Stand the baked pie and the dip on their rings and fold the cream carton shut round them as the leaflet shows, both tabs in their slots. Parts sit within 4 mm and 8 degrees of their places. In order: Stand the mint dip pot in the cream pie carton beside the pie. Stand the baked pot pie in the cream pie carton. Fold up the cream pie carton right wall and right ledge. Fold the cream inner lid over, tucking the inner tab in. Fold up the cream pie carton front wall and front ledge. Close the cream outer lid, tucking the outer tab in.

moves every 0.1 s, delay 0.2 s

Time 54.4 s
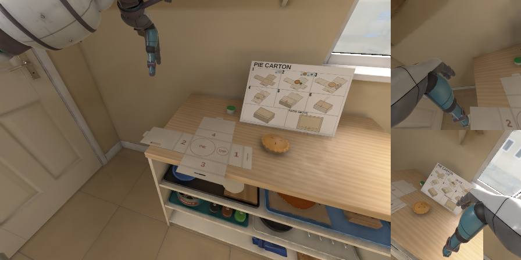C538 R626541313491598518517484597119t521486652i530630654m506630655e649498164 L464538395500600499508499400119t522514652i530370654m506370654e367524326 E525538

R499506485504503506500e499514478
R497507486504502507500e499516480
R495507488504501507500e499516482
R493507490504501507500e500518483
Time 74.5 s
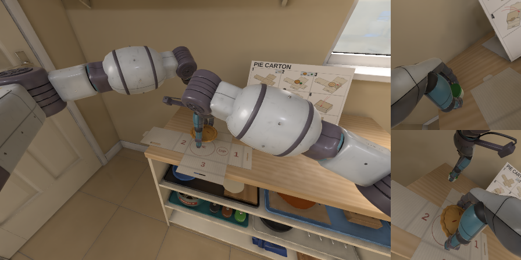C538 R509592365500600500533500594096t521498654i529615655m506612655e601564288 L506592421500600500464500407037t521472653i530415655m506415654e393542344 E525538

R498522499
R499522500
R500519499e501507497
R500514499
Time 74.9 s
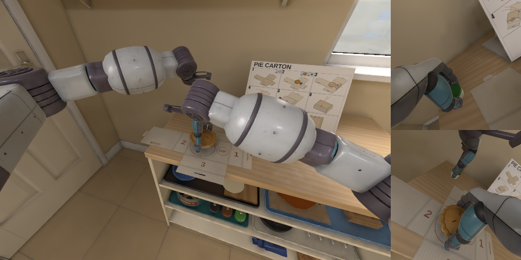C538 R509601365500600500533500594096t521498654i529615655m506612655e601569286 L506592421500600500464500407037t521472653i530415655m506415654e393542344 E525538

R500507500
R500505500
hold
hold
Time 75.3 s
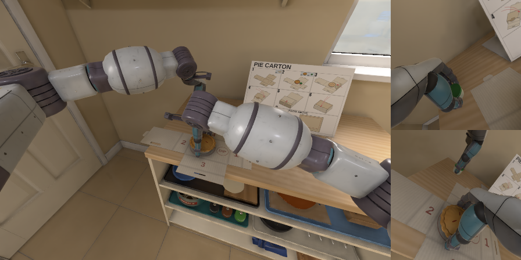C538 R509605365500600500533500594096t521498654i529615655m506612655e601570286 L506592421500600500464500407037t521472653i530415655m506415654e393542344 E525538

hold
Rt501505501i500495500
Rt500502500i500498500
Rt500499500i500501500
Rm500501500
R500500500t500499500i500501500m500502500
hold
Rt500498500i500503500m500504500
Rt500493499i500504501m500509500
Rt500491498i500507500m500515500
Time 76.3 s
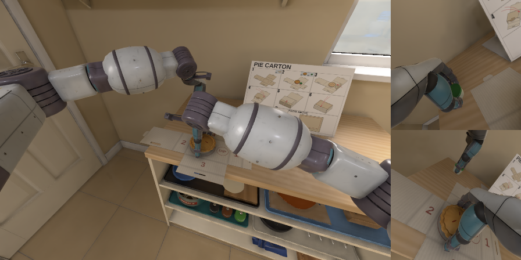C538 R509605365500600500533500594102t521494653i530618655m506615655e601571286 L506592421500600500464500407037t521472653i530415655m506415654e393542344 E525538

Ri500505500m500513500
Rt500497499i500507498
hold
Ri500504499
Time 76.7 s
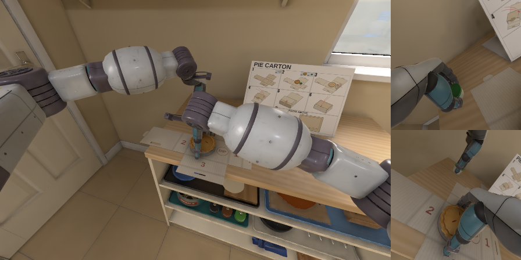C538 R509605365500600500533500594119t521486652i530626655m506630655e601571286 L506592421500600500464500407037t521472653i530415655m506415654e393542344 E525538

hold
hold
hold
hold
